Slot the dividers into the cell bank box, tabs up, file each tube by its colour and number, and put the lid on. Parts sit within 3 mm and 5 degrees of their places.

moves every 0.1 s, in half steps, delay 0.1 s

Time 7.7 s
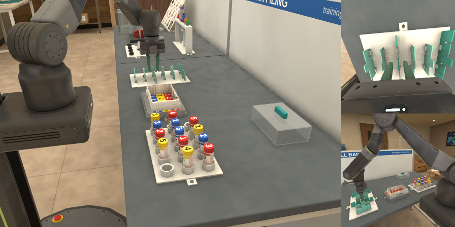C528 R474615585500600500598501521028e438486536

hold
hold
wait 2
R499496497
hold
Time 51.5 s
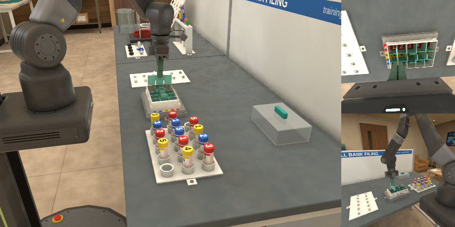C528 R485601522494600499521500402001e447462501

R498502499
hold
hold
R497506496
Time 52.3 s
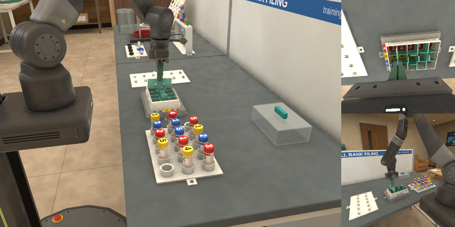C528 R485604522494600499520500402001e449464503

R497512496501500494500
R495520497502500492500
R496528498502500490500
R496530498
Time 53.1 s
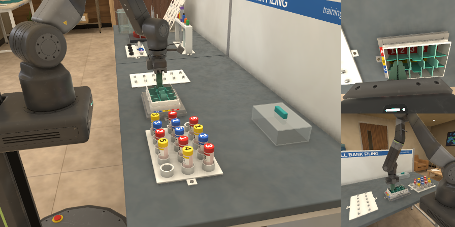C528 R485614522500600500520500402001e452469509

R498502499
hold
hold
R498502499500500500534
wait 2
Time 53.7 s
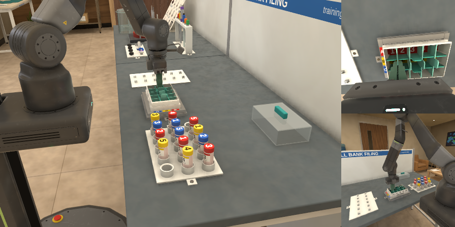C528 R485614522500600500520500402001e452469509

hold
R499498497
hold
R499490497
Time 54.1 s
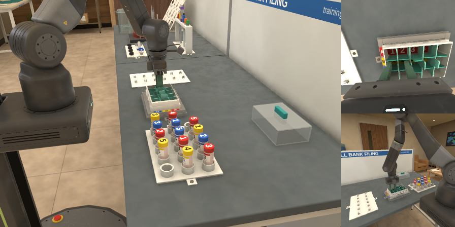C528 R485615522500600500520500402035e453470510

R499478497
R499456493500498500500
R501434485
R505430465500494500500
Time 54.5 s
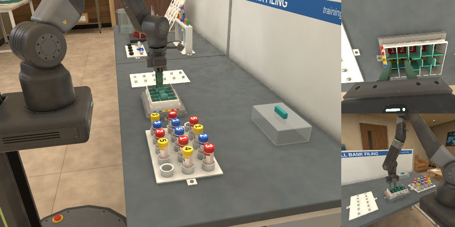C528 R485610522500600500521500402035e450466507

R513448435500486500500
R519470409500480500500
R522488389500476500500
R522498378500474500500
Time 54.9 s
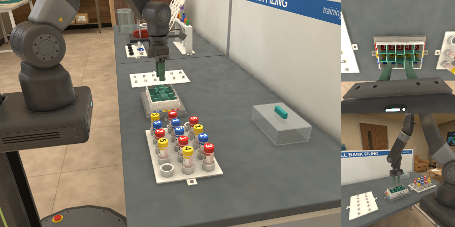C528 R488598509500600500530500405035e447458493

R524500374500472500500
R524500374498472499500
R525500377498474499500
R525500377498474499500
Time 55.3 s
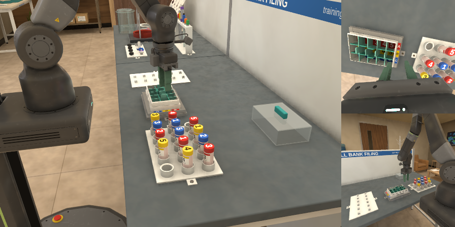C528 R493598483500600501548501412035e453456480

R526498375498472499500
R524498374498472499500
R524500374498474499500
R525500377498474499500
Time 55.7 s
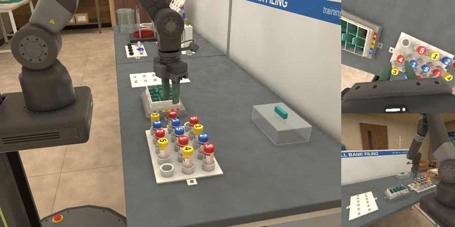C528 R498598459500600501563501422035e458456465

R525500381498474499500
R523502391498476499500
R518506407498480499500
R514518429498484499500
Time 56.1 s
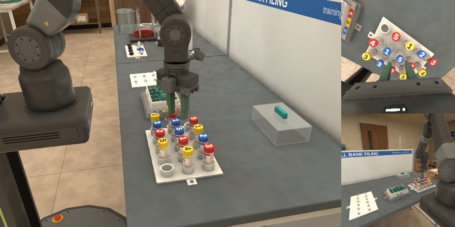C528 R504598431500600501578501438035e463459450

R510534451498488499500
R507544472
R502546487498498499500
R499538497
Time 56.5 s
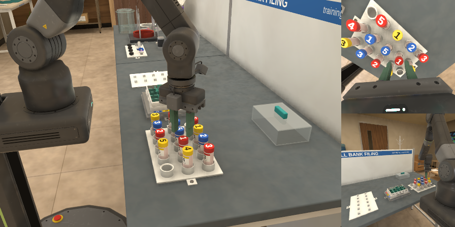C528 R506605419500600501583501445035e470464442

R500524500
R499510502
R497502501
hold
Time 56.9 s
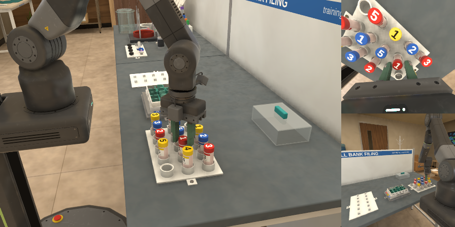C528 R507611418500600500584500445035e475468441

hold
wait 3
R498500504
R497500505
hold
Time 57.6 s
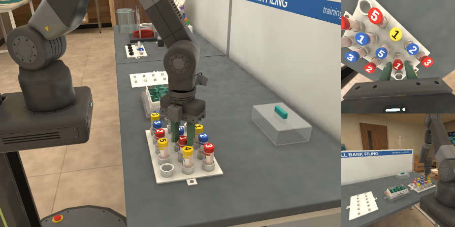C528 R506611419500600500584500445035e475468441

R497498501
hold
R497498501500500500486
hold
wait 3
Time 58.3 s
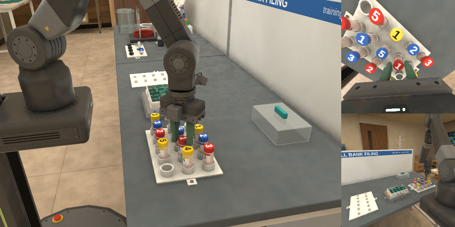C528 R506611419500600500584500445026e475468441

hold
R500496500
R500484500
R497464501
R497436501
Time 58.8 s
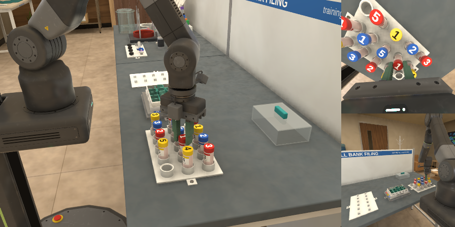C528 R506609419500600500584500445026e474467442

R496412505
R495404520
R494410541
R489434574
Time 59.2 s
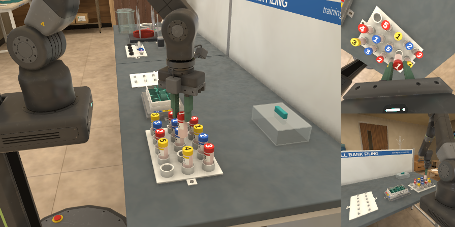C528 R506591422500600500583500445026e460457445

R484460603
R483482620
R484494627
R482500631
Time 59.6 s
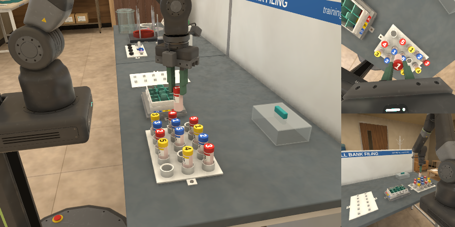C528 R503583444500600500584500445026e449451456

R480502632
R480502630
R482500631
R482500631
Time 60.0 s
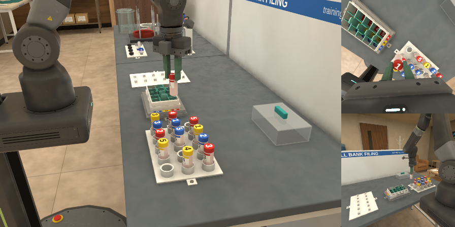C528 R499583469500600499584499445026e444450468

R482500631
R482500631
R483502629
R484502623
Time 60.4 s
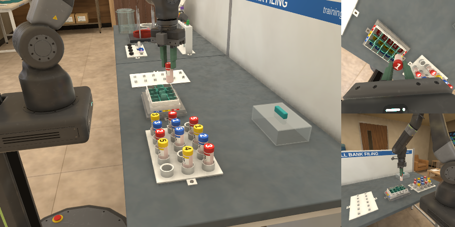C528 R495583500500600499584499445026e441451480

R485502612
R488502592
R491506571
R495518544
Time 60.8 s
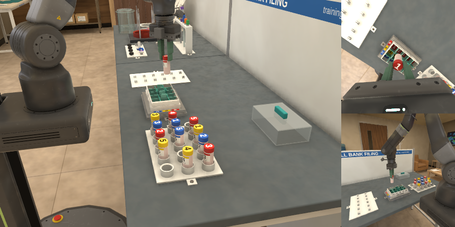C528 R492584523500600500584500445026e440454491

R496528522
R498526508
R499518502
R499508497
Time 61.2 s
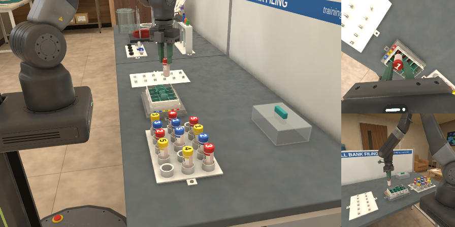C528 R492588528500600500584500445026e442457497

R499502497
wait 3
R499498497
R500498496
hold
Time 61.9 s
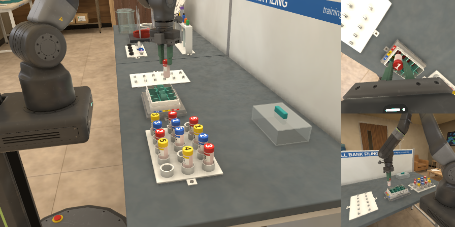C528 R492590528500600500584500445026e443458497

hold
hold
R497506496
R496518498
R498538499
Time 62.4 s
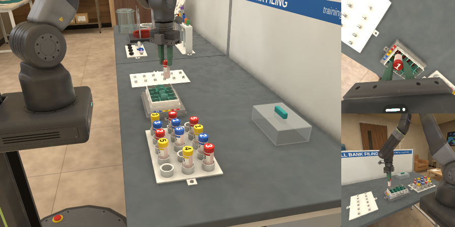C528 R492591527500600500584500445026e443458497

R500554500
R499558497
R499554497
R499544497
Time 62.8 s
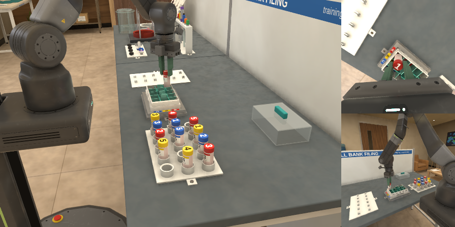C528 R492602527500600500584500445026e448464503

R499534497
R499520497
R498510499
hold
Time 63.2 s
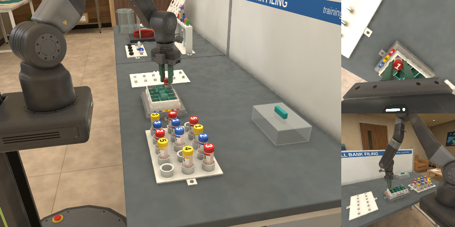C528 R492609527500600500584500445026e452468508

hold
R498504499500500500510
R498504499500500500509
hold
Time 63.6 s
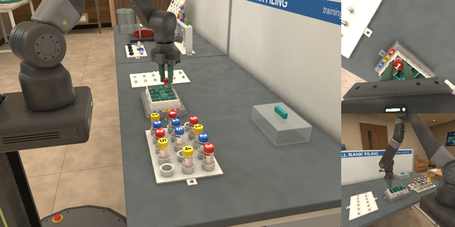C528 R492609527501600500584500445027e452468508

hold
R499490497
R499474497
R497458492
